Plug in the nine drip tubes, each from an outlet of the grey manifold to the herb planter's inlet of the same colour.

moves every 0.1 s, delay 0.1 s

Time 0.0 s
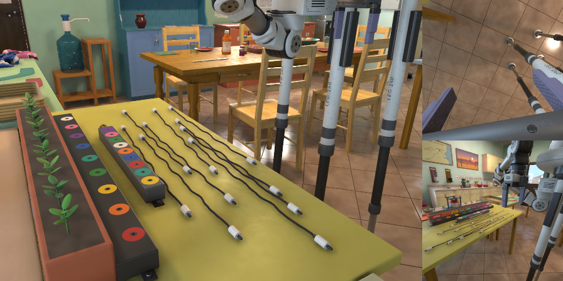C522 R597527496500600500464500593110e512497512

hold
B500503503
B501510509
B502519518
B503528526
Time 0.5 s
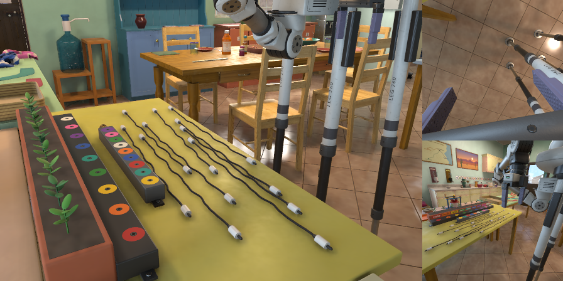C522 R600527492500600500462500592110e516497505

B503533531
B503535532
B502533531
B502528526
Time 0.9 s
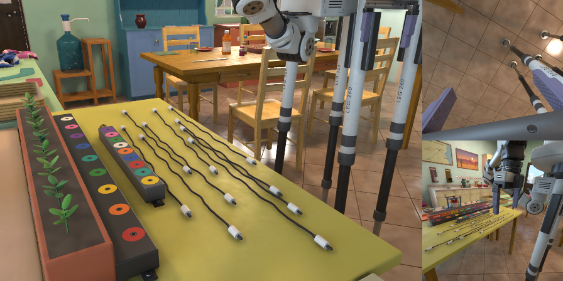C522 R614527477500600501453499588110e529497482

B502520519
B501511510
hold
hold
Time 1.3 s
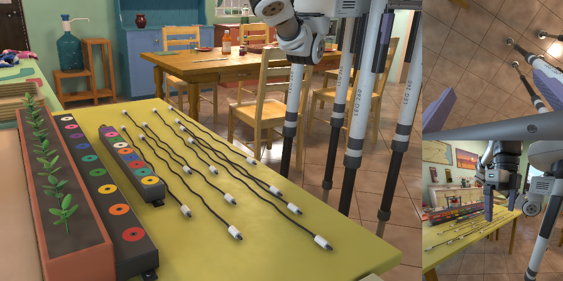C522 R620527471500600501450499587110e535497473

hold
hold
hold
hold
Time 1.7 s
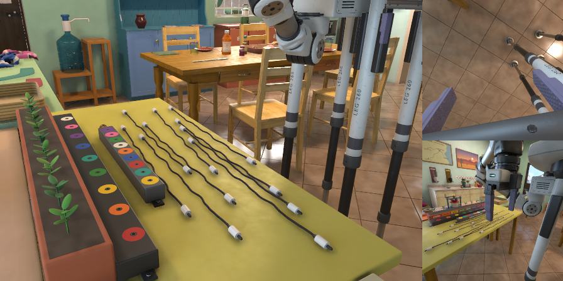C522 R620527471500600500450500587110e534497474

hold
R500497500
R500490500e500491500
R500482500e500482500
R500477500e500477500
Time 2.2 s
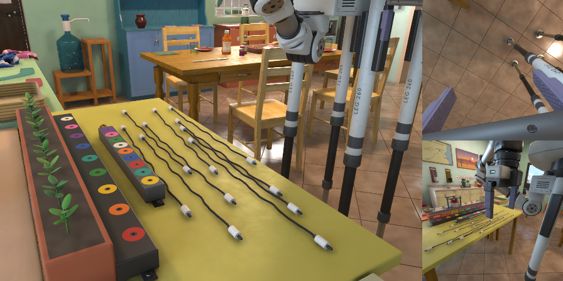C522 R620523471500600500450500587110e534493474

R500476500e500477500
R500478500e500478500
R500486500e499483500
R500495500
